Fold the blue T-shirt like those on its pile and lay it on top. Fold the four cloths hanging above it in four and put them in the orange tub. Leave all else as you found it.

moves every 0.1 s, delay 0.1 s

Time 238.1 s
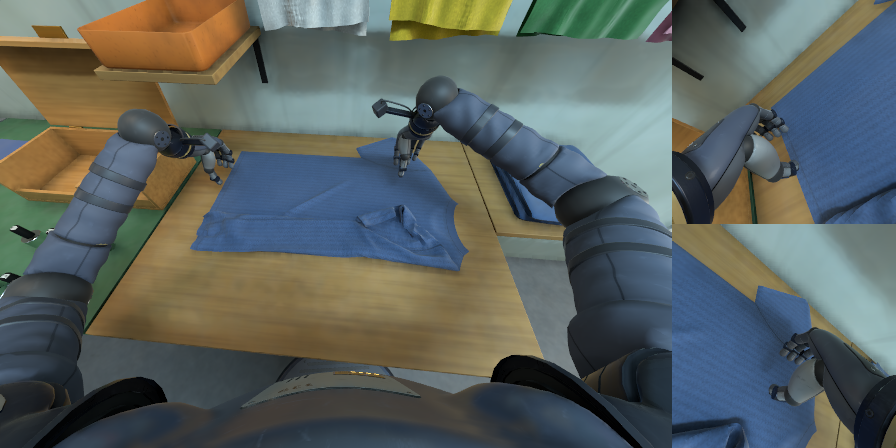C554 R543603376498598482510518598049t515515624i521579625m504579625r487580622l472581609e600566306 L421604371500600506490506401048t515485624i521421625m504421625r487420622l472419610e385589279 E497554

R502501517510500499500e501500499 L503503513503485500500
R502501519510500499500e499502500 L504504514503485500500
R502502519508500499500 L504504515502485500500
R502501521507500499500 L504504516502485500500
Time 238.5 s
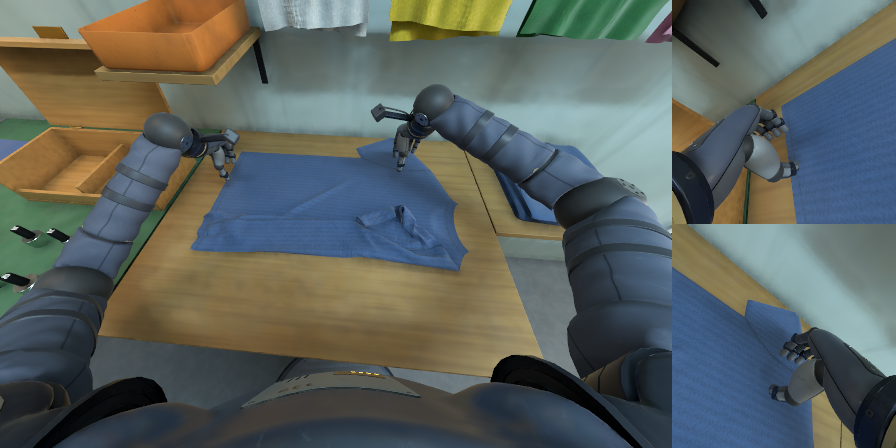C554 R544604385500600496510504599049t515515624i521579625m504579625r487580622l472581609e599566306 L423606377499600510513510401048t515485624i521421625m504421625r487420622l472419610e391592284 E497554

R502502523506500500500 L504504517502485501500
R502503524505500500500 L504505518501485501500
R502503527 L504506521500485500500
R503505530502500500500 L503507523500485499500
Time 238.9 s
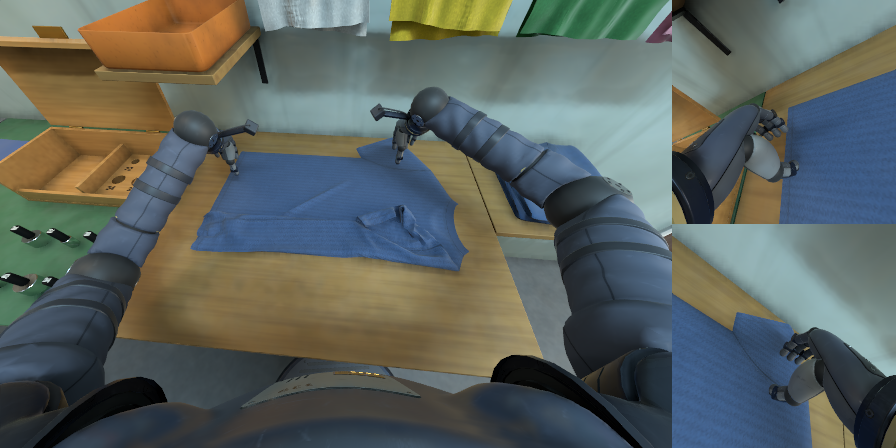C554 R545605395500600504509496599049t515515624i521579625m504579625r487580622l472581609e595567309 L424608385496599511535511407048t515485624i521421625m504421625r487420622l472419610e400592292 E497554

R503508534 L503508526498485499500
R503511536500501500500 L504509527496486498500
R503512534499500500500 L504509526496487498500
R503512530499500500500 L502509523497489498500
